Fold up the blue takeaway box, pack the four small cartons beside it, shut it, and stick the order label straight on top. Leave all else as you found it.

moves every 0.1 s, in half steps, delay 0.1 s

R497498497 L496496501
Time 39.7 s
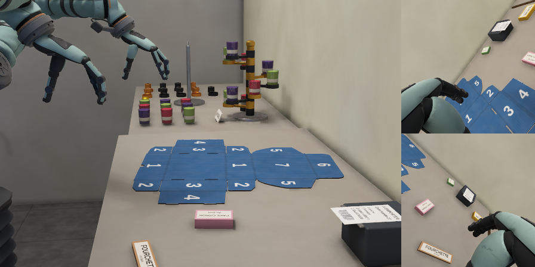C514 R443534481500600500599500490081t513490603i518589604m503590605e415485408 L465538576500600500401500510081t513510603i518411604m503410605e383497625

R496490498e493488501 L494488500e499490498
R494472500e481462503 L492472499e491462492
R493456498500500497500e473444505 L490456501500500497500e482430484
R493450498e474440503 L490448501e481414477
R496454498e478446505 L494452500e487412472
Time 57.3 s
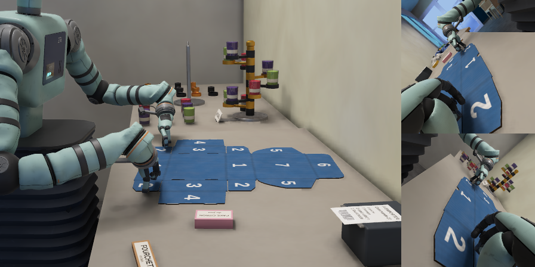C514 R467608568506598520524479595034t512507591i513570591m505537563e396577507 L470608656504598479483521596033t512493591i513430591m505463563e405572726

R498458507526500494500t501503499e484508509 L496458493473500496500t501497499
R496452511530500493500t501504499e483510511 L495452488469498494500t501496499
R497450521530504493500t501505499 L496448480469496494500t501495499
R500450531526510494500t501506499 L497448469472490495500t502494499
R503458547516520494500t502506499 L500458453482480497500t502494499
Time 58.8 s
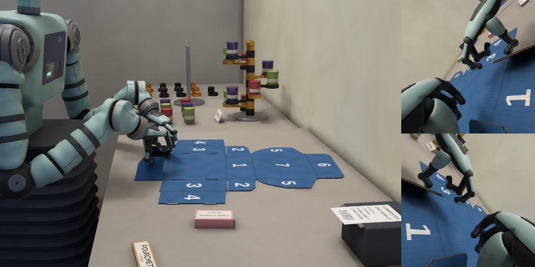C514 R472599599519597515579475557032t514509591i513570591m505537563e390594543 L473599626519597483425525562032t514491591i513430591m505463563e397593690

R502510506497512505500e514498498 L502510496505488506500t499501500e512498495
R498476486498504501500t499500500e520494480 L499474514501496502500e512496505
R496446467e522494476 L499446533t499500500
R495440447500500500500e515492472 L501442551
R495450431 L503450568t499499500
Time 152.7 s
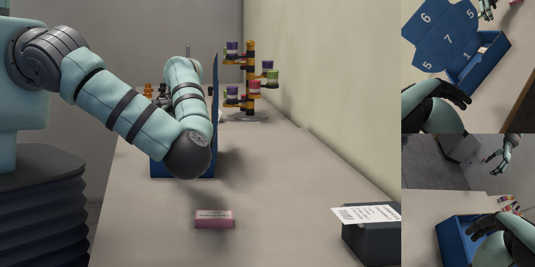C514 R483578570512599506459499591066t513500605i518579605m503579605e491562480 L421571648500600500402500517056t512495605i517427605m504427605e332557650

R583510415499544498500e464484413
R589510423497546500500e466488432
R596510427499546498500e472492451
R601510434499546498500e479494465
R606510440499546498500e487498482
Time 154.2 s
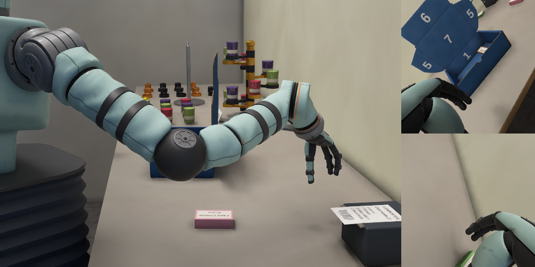C514 R568587524508599490576501565069t513499605i518580605m503580605e490557469 L421571648500600500402500517056t512495605i517427605m504427605e332556650

R580506477499532496500
R552502485500522497500
R525498492499512498500
hold
R498498501
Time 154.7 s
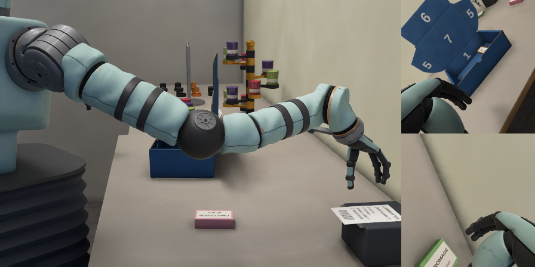C514 R587589518505599488591501542069t513499605i518580605m503580605e498552482 L421571648500600500402500517056t512495605i517427605m504427605e332556650

hold
Rt500502500i499498500m500498500
R499508498t500505500i499496500
R498520494t500501500i500498500
R499536490t500506500i500496500m500497500
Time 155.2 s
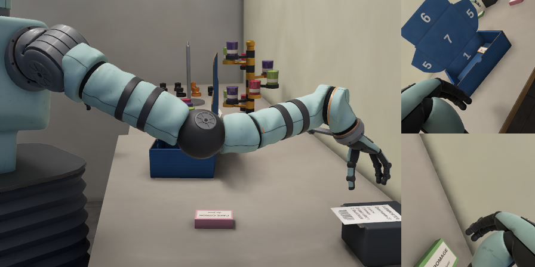C514 R588590519506599487591500542066t513500605i518578605m503579605e498552483 L421571648500600500402500517056t512495605i517427605m504427605e332556650

R501546492t500499500i500501500m501500500
R499548493
R497542497500502497500m500501500
R497530500
R497518500500500500500
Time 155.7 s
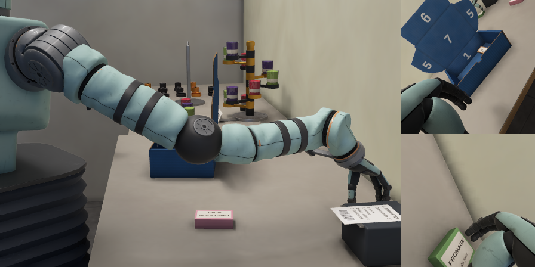C514 R588603517506599487591500542064t513502605i518578605m504578605e497555484 L421571648500600500402500517056t512495605i517427605m504427605e332556650

R497508500
hold
hold
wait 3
R497494500
hold
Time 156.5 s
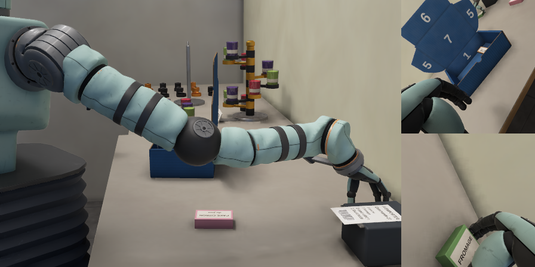C514 R588606517506599487591500542064t513501605i518578605m503578605e496556485 L421571648500600500402500517056t512495605i517427605m504427605e332556650

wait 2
R497496500t500504500i500495500m500495500
hold
Rm500495500
Rt500504500i500495500m500495500
Ri500495500m500495500
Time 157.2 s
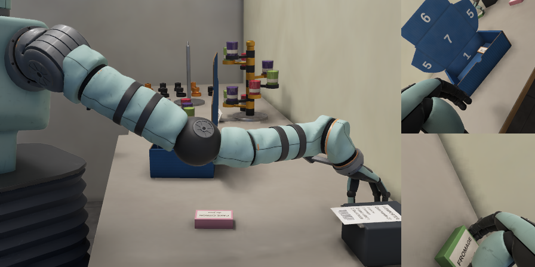C514 R588605517506599487591500542057t513504605i517574605m503574605e496556485 L421571648500600500402500517056t512495605i517427605m504427605e332556650

Rt500504500m500495500
Rt500502500i500499500m500499500
Rt500507500i500498500
Ri500497500
Rt500508500i500496500m500498500
Rm500497500
R497496500
hold
Rm500497499
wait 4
R497488500
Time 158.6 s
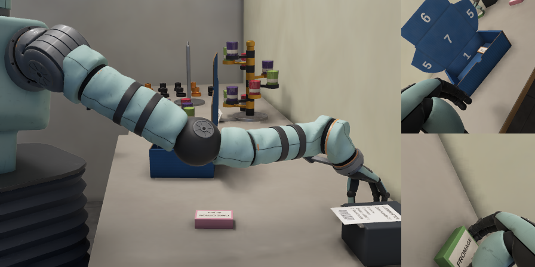C514 R588605517506599487591500542053t513506605i518571605m503571605e496556485 L421571648500600500402500517056t512495605i517427605m504427605e332556650

R497474500
R493454498500498500500
R483434499500496500500
R460434499500488500500
R426448499500478500500
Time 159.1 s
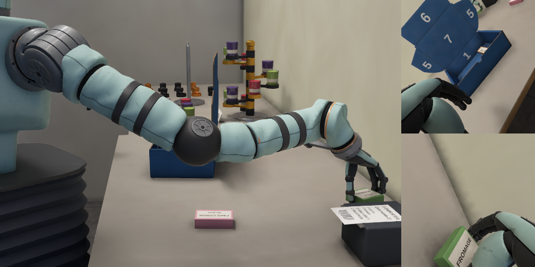C514 R585595517506599487590500544053t513506605i518571605m503571605e496555481 L421571648500600500402500517056t512495605i517427605m504427605e332556650

R396464501500470500500
R379476505501466502500
R373482513501466502500
R373482520500466503500
R375484529500466503500
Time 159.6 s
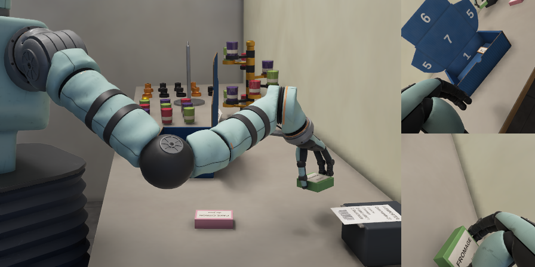C514 R560588518511599489576499565053t513506605i518571605m503571605e484558459 L421571648500600500402500517056t512495605i517427605m504427605e332556650

R378484535500468503500e465504464
R380484543501470502500
R383486554501472502500
R389488564500472503500
R396488572500474503500e515508521
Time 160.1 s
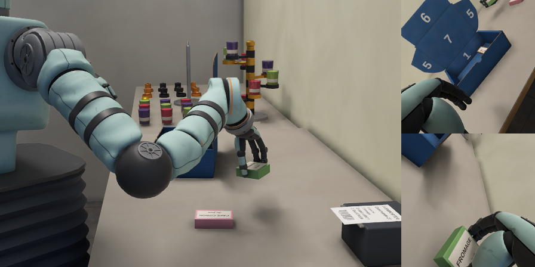C514 R524584531514599493552499585053t513506605i518571605m503571605e476558450 L421571648500600500402500517056t512495605i517427605m504427605e332556650

R403488581503476503500e523516540
R410490589503476503500e535520560
R416490596500478503500e541524580
R424490603501480502500e543526597
R431492608501480502500e536526611
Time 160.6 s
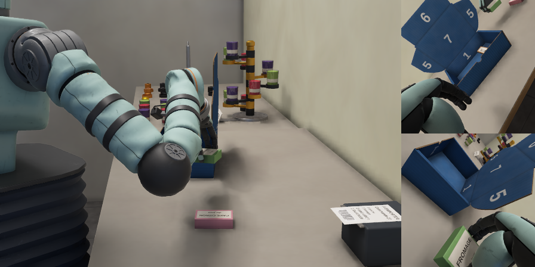C514 R500582555514599495532500595053t513506605i518571605m503571605e483562463 L421571648500600500402500517056t512495605i517427605m504427605e332557650

R439494611501482502500e526526622
R446492616501484502500e519520628
R453492618501486502500e509514629
R458494621503486500500e499508626
R462494623502488499500e491500623
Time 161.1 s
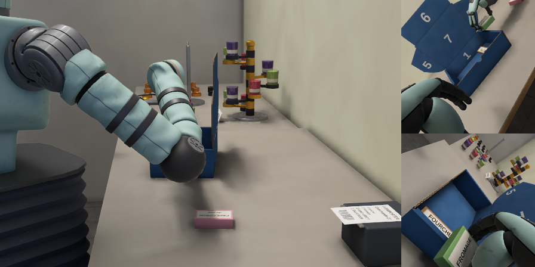C514 R485581586514599497518500598053t513506605i518571605m503571605e489568495 L421571648500600500401500517056t512495605i517427605m504427605e332556650

R467496622502490499500e485492619
R472496622503490500500e480484613
R478496623503492500500e476478609
R479494622503494500500
R482496604
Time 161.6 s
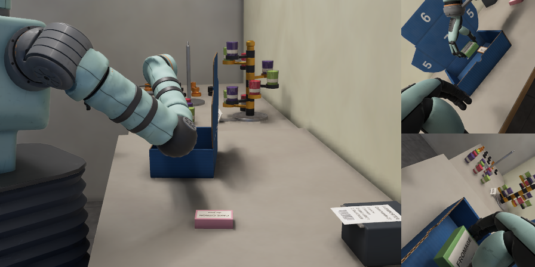C514 R478581620514599498510501600053t513506605i518571605m503571605e485565527 L421572648500600500401500517056t512495605i517427605m504427605e332556650

R489496574503498500500
R493496542
R497494515502498499500
hold
R499496498503500500500
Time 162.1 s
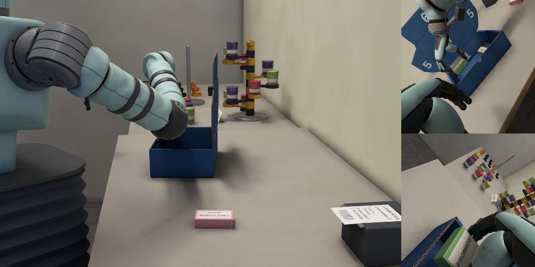C514 R476581634514599498508501600053t513506605i518571605m503571605e480559542 L421572648500600500402500517056t512495605i517427605m504427605e332556650

R499498498
hold
R500502497
R503510497
R506526498
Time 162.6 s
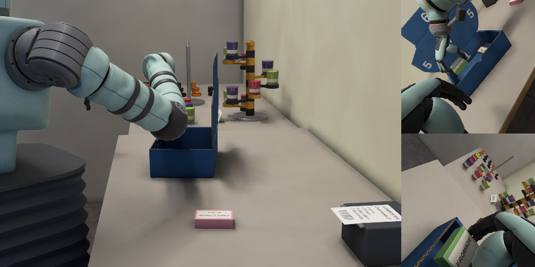C514 R476582634514599499508500600053t513506605i518571605m503571605e480559542 L421572648500600500402500517056t512495605i517427605m504427605e331556650

R504546499
R502560499
R500566497
R499560496
R499548496
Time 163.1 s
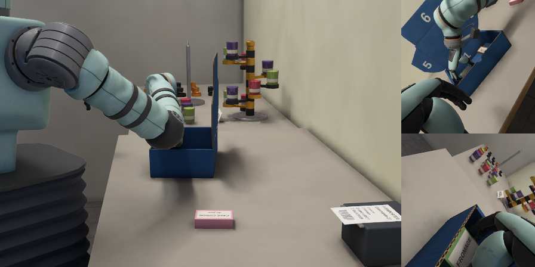C514 R477595635514599499508500600053t513506605i518571605m503571605e478564540 L421572648500600500402500517056t512495605i517427605m504427605e332556650

R500534497
R500520497
R500510497
hold
hold
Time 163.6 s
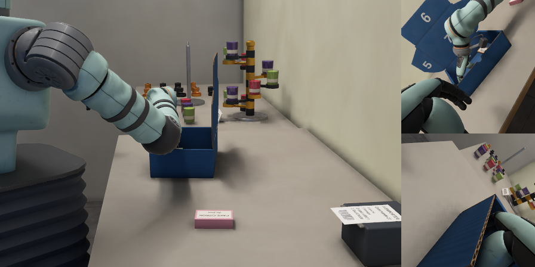C514 R477605635514599499508500600053t513506605i518571605m503571605e476566538 L421572648500600500402500517056t512495605i517427605m504427605e332556650

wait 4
R500496494
hold
R500496497
hold
Rt500505500i500497500m500498500
Rt500502500i500499500m500499500
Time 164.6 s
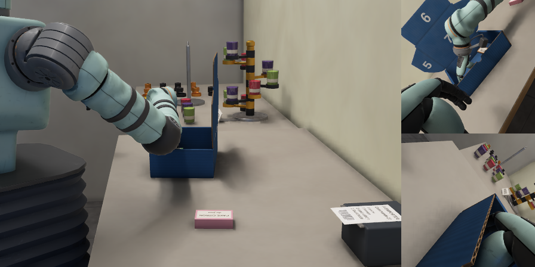C514 R477605634514599499508500600053t513506605i518571605m503571605e476566538 L421572648500600500402500517056t512495605i517427605m504427605e332556650

Rt500499500i500501500m500501500
Rt500499500i500502500m500501500
Rt500498500i500502500m500502500
Rt500497500i500503500m500503500
Rt500494500i500507500m500507500
Rt500496500
Rt500497500
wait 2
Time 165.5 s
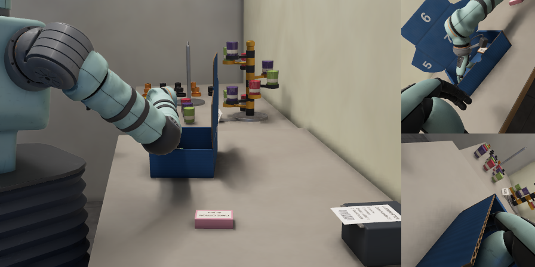C514 R477605634514599499508500600068t512499605i518579605m503579605e476566538 L421572648500600500402500517056t512495605i517427605m504427605e332556650

R500494497
R500488497
R499468498
R497446497
R496424495
R495412488
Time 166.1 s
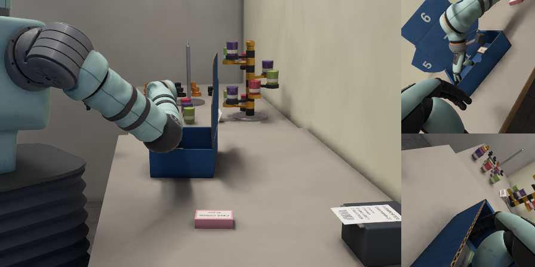C514 R477598634514599499508499600068t512499605i518579605m503579605e477565539 L421572648500600500402500517056t512495605i517427605m504427605e332556650

R496422461
R499442430500502500500
R503464401500504500500
R506478380498506501500
R513484372498506501500
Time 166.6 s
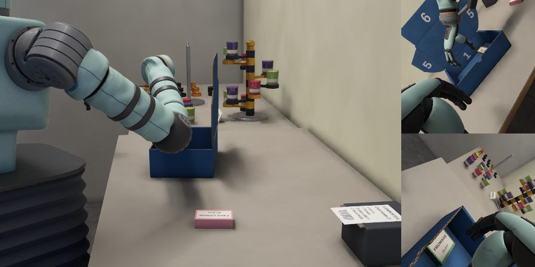C514 R476582624514599500509499600068t512499605i518579605m503579605e483565530 L421572648500600500402500517056t512495605i517427605m504427605e332556650

R518486372497508500500
R524490376497510500500
R528490378498510501500
R532490376498512501500
R538492377497514500500
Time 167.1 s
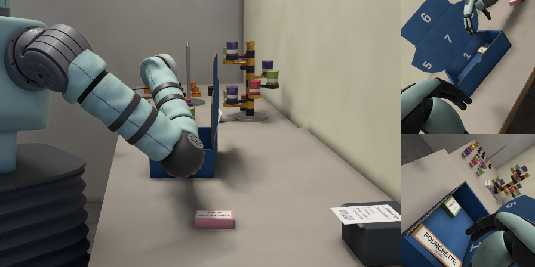C514 R482578587514599499517498599068t512499605i518579605m503579605e489568501 L421571648500600500402501517056t512495605i517427605m504427605e332557650

R543494377496514501500e492478376
R546494381498516501500e478474375
R550494382498518501500e467470376
R553496383497518500500e455470384
R555498386497520500500e444472393
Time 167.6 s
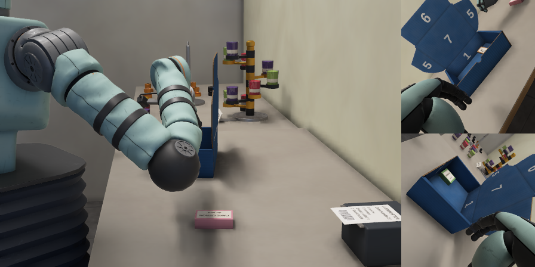C514 R493576558513599497529499596068t512499605i518579605m503579605e485562467 L421571648500600500402500517056t512495605i517427605m504427605e332557650

R560500387499522498500e436478408
R562500388499524498500e433486423
R562502388497524500500e436492439
R564504389497526500500e440496454
R565504391500528500500e446500467
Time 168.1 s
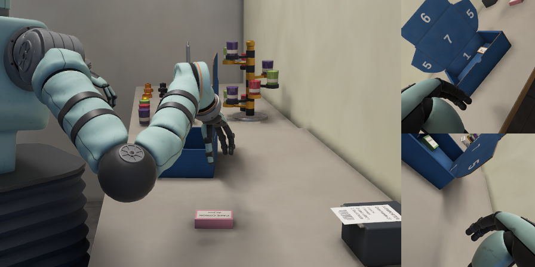C514 R510576525512599494549499587068t512499605i518579605m503579605e468557443 L421571648500600500402500517056t512495605i517427605m504427605e332557650

R568506391499528498500e457502476
R568508391499530498500e466502484
R566508389499532498500e475502489
R566510389497532500500e485502494
R566512389499534498500e490504498
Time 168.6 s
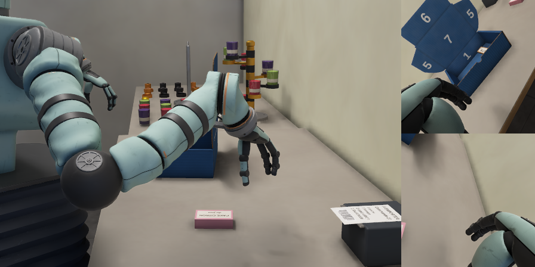C514 R529578495510599491570499572068t512499605i518579605m503579605e457558437 L421571648500600500402500517056t512495605i517427605m504427605e332557650

R565512391499536498500e498504501
R564514389497538500500e507504505
R564516389499538498500
R561518389499538498500
R558520389497540500500
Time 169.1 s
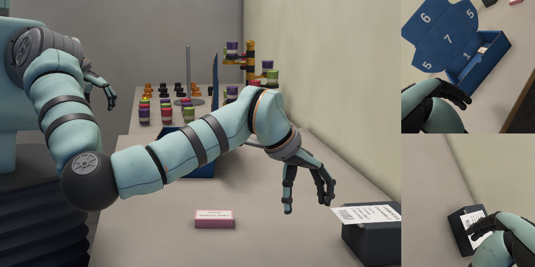C514 R547582466506599489589500546068t512499605i518579605m503579605e458558437 L421571648500600500402500517056t512495605i517427605m504427605e332557650

R555520388496542498500
R551520392497540497500
R536516415499532498500
R522510442499522498500
R511504470497512497500
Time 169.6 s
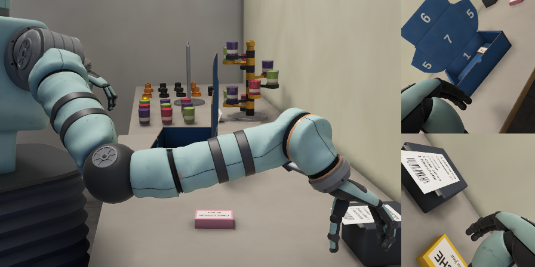C514 R560587441502599487599500515068t512499605i518579605m503579605e466556440 L421571648500600500402500517056t512495605i517427605m504427605e332557650

hold
R497496497497502500500
hold
hold
hold
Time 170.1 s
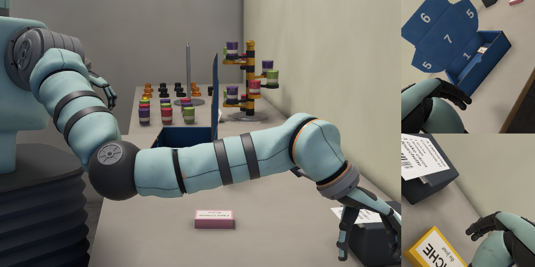C514 R563588435501599486600500507068t512499605i518579605m503579605e467555441 L421571648500600500402500517056t512495605i517427605m504427605e332557650

hold
R497498503
hold
R496496501
hold
hold
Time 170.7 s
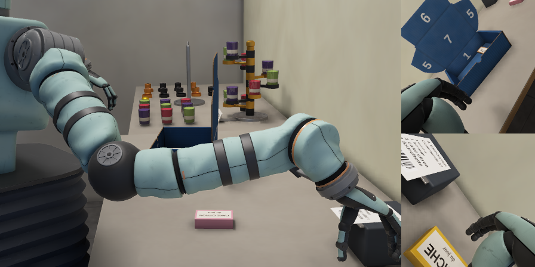C514 R563589435501599486600500507068t512499605i518579605m503579605e467555441 L421571648500600500402500517056t512495605i517427605m504427605e332557650

hold
R500508497t500502500i500499500m500499500e502510509
R500520494t500506501i500496501m500497500
R502534490t500501500i500499500m500499500
R502546490
R500548494m500501500
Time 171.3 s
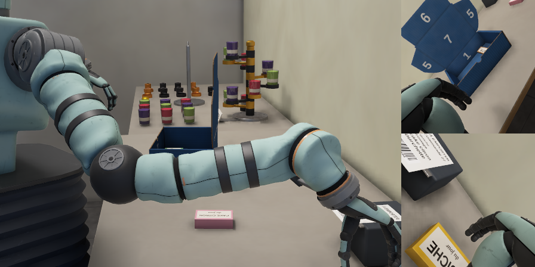C514 R563593434501599486600500507063t513502605i518577606m503578605e467557442 L421571648500600500402500517056t512495605i517427605m504427605e332557650

R499542496m500501500
R499530498t500499500i500501500
R497518500
R497506500
hold
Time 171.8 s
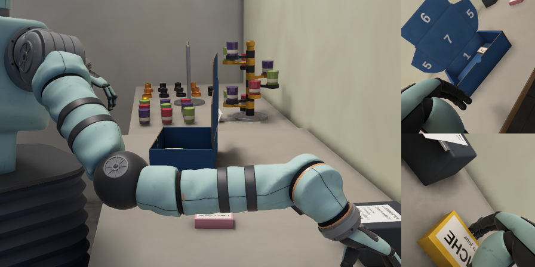C514 R564604433501599486600500507066t512500605i518579606m503579605e468561445 L421571648500600500402500517056t512495605i517427605m504427605e332557650

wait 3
Rt500504500i500496500m500495500
hold
Ri500496500m500495500
Rt500503500i500496500m501500500
Rt500503500i500496500m500501500
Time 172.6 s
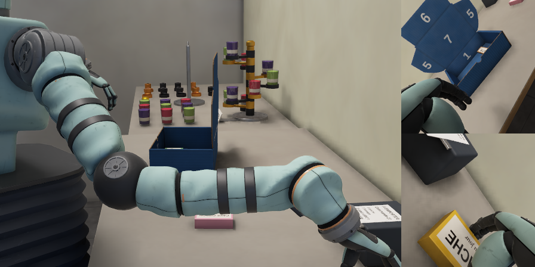C514 R564605433501599486600500507059t512503605i518575606m503574605e468561445 L421571648500600500402500517056t512495605i517427605m504427605e332557650

Rt500503500i500496500
Rt500503500i500501500
Rt500502500i500499500m500498500
Rt500506500i500496500m500497500
Rt500505500
Rt501506500i500494500m500497500
hold
Rm500497500
Rt500506500
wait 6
R497494500
R497488500
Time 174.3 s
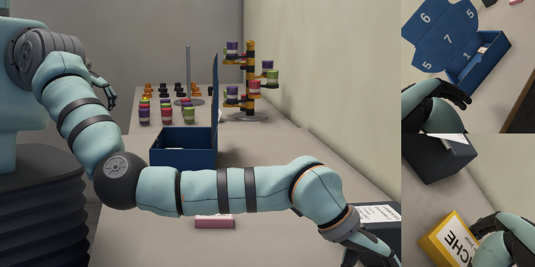C514 R564605433501599486600500507054t513506605i518572605m503573605e468561445 L421571648500600500402500517056t512495605i517427605m504427605e332557650

R498470501
R498446501502498499500
R490434516500492500500
R477434541500484500500
R463444568500474500500
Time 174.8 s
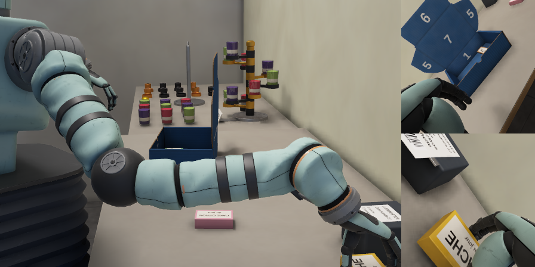C514 R563596435502599486600500510054t513506605i518572605m504573605e467558443 L421571648500600500402500517056t512495605i517427605m504427605e332557650

R451462594501464502500
R441476607501458502500e464514491
R435482609501456502500e466516494
R431482608501458502500
R428484604501460502500
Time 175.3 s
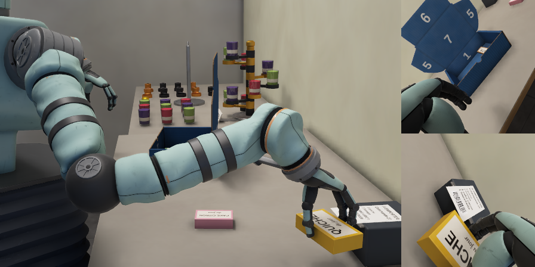C514 R552587456506599487593500538054t513506605i518572605m504573605e458560438 L421571648500600500402500517056t512495605i517427605m504427605e332556650

R426484604503462500500
R424486603503462500500e483504496
R423486601501464502500e490506501
R424488603501466502500
R423488604501468502500
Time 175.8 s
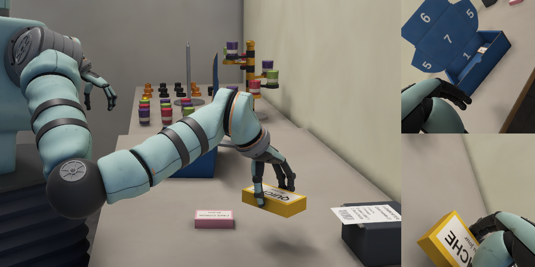C514 R532584484510599489573500568054t513506605i518572606m504573605e452561437 L421571648500600500402500517056t512495605i517427605m504427605e332557650

R423490604503468503500e516502507
R424490603503470503500e527506517
R427490603501472502500e539506522
R430490606503474500500e550508531
R432492609503474500500e563510544
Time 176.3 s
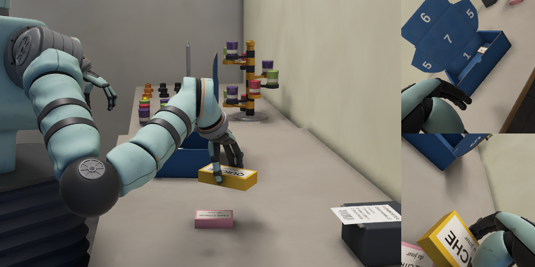C514 R510582515512599492549501587054t513506605i518572605m504573605e458561440 L421571648500600500401500517056t512495605i517427605m504427605e332556650

R436492611501476502500e573512559
R440492613501478502500e577516576
R446490616503480500500e574522595
R450492618503480500500e567526611
R457492620501482502500e557526624
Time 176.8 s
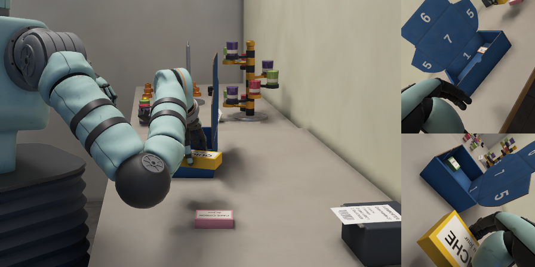C514 R494581545514599495529500596054t513506605i518572606m504573605e476565458 L421571648500600500402500517056t512495605i517427605m504427605e332556650

R464494622501484502500e544522630
R474494624503486500500e531518633
R480492626503488500500e520512632
R489492627503488500500e510504627
R497494628503490500500e502494621
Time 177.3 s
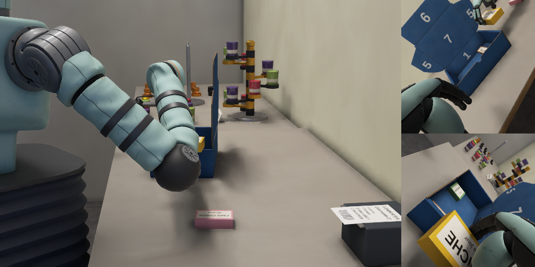C514 R486580579514599497516501599054t513506605i518572606m503573605e487570493 L421572648500600500401500517056t512495605i517427605m504427605e332557650

R506496625503492500500e497486615
R513494622503492500500e493478607
R515494602502494499500
R515494574
R508494543
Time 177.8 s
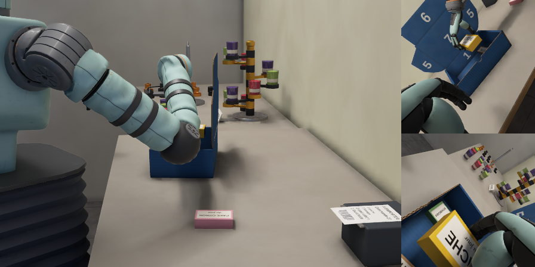C514 R488580611513599498508501600054t513506605i518572606m503573605e487566522 L421572648500600500401500517056t512495605i517427605m504427605e332556650

R503494516
hold
hold
hold
hold
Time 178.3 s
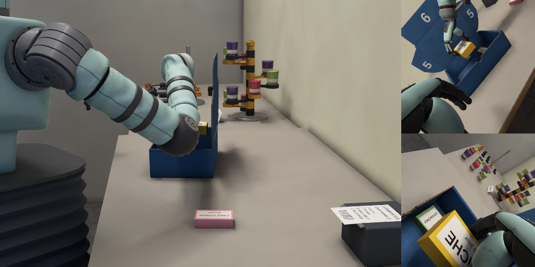C514 R489580617514599499508500600054t513506605i518572606m503573605e486564527 L421572648500600500402500517056t512495605i517427605m504427605e331556650

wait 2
R500494497
hold
R500496497
hold
R500498497
R503504497
R505516496500498500500
R505536496
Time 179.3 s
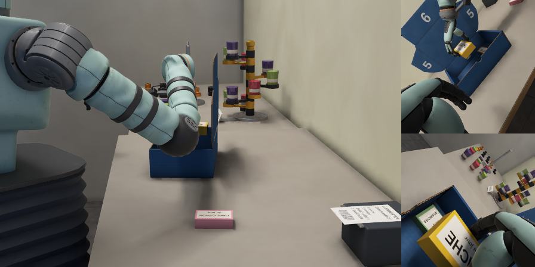C514 R490581617514599499508500600054t513506605i518572606m503573605e486564526 L421572648500600500402500517056t512495605i517427605m504427605e331556650

R503554497
R502562499
R500562497
R497554497
R497542497
